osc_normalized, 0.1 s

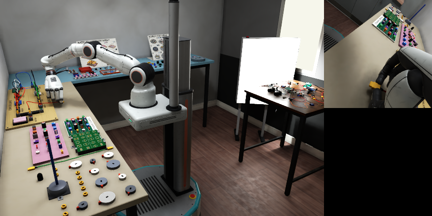R 488 -442 866, 2 3 -100, -1 100 3, 1, tips 25 49 154, 26 81 157, 9 62 96, -14 58 86, -30 57 77. Base. Camera 611 1348 1516, -41 -82 -39, -89 45 -2

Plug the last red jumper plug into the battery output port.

[0.000, 0.000, 0.000, 0.000, 0.000, 0.000, 1.00, 0.000, 0.000, 0.000, 0.000, 0.000, 0.000, 0.000, 0.000, -0.008, 0.000, 0.001, -0.006, 0.000, 0.000, 0.000, 0.000, 0.000, 0.000]
